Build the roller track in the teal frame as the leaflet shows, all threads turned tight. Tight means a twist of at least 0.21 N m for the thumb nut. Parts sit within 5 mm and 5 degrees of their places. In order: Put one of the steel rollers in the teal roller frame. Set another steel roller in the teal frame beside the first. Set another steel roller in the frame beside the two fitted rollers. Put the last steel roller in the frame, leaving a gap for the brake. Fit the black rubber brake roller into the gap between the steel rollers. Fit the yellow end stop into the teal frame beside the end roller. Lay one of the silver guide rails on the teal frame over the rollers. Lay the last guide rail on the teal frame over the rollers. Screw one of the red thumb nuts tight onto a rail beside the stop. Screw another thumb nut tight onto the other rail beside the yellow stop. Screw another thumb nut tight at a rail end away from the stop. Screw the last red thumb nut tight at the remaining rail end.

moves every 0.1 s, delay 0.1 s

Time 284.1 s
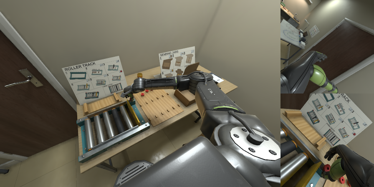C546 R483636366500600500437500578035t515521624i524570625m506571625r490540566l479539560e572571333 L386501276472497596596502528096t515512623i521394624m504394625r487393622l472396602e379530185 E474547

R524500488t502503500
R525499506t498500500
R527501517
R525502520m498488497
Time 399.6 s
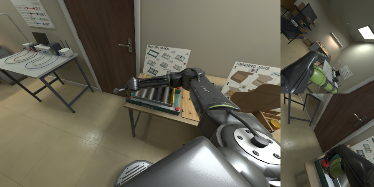C546 R482636375500600500468500595020t510530623i524564625m506566625r490543556l478542551e563567336 L386500276472497596596502528096t515512623i521394624m504394625r487393622l472396602e380529185 E474547

Rt514527490i497487495m500486494
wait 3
R500497499t515526490i497485495
hold
hold
R500497499500508500500e491497502
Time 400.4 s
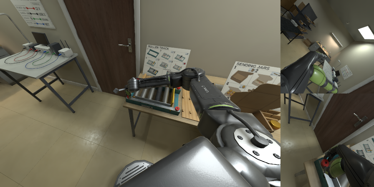C546 R482636375500600500468500595020t512530624i525565625m506565625r490543556l478542551e563567336 L386500276472497596596502528096t515512623i521394624m504394625r487393622l472396602e379529185 E474547

R499497498500516500500
R499497499500520500500
R501498499500520500500
R502498499501520500500
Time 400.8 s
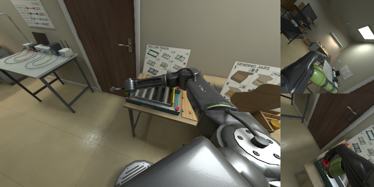C546 R482636374500600500492500600020t517530624i525564625m506566625r490543556l478542551e558568336 L386500276472497596596502528096t515512623i521394624m504394625r487393622l472396602e380529185 E474547

R502498499501520500500
R502498500500520500500
R502498500500519500500
R503498499500512500500i496487495m500483493
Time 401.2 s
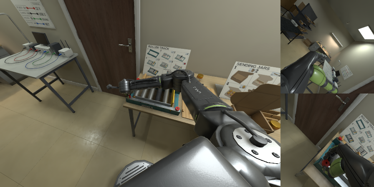C546 R482636374499600500519500598018t519532624i525562625m506568625r490543556l478542551e551570336 L387500276472497596596502528096t515512623i521394624m504394625r487393622l472396602e380529185 E474547

R504498499500505499500t505523491m500482492
Rt501521492
hold
hold
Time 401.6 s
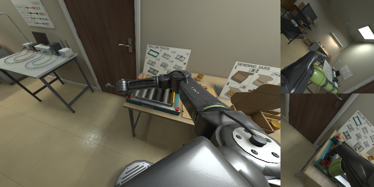C546 R482636374500600500522500597017t521533623i524562624m507568625r490543556l478542551e550571336 L387500276472497596596502528096t515512623i521394624m504394625r487393622l472396602e380529185 E474547

Rt500521492i497489496
Rt500516494i498492497m499486494
Rt500506498i499497499m500495498
Rt500499500i500501500m500501500
Rt501497500i500503500m500503500
Rt500495500i500504500m500504500
Rt497489501i500508500m500507500r500498504l500498504
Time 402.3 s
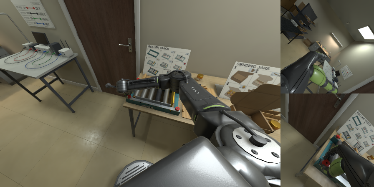C546 R482636374500600500523500597023t522530623i525566625m507571626r490543556l478542551e550571336 L387500276472497596596502528096t515512623i521394624m504394625r487393622l472396602e380529185 E474547

Rt495491501i499508500m500503500r500499503l500499503
Rt495494501i498506500r500498507l501498506
R501499500i499502500m500498499r500500504l500500503
R501493500t498499500i500499500r500500504l500500503e501495501
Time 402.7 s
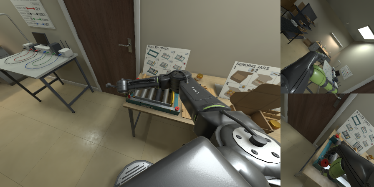C546 R482636374500600500523500597039t517521625i524574625m507575626r490541561l478540556e550571337 L386500276472497596596502528096t515512623i521394624m504394625r487393622l472396602e379529185 E474547

R501486499i500499500m500499500r500500502l500500502e501490502
R501477499r500500502
R502471497501500501500
R504466487503500502500r500499502l501500501
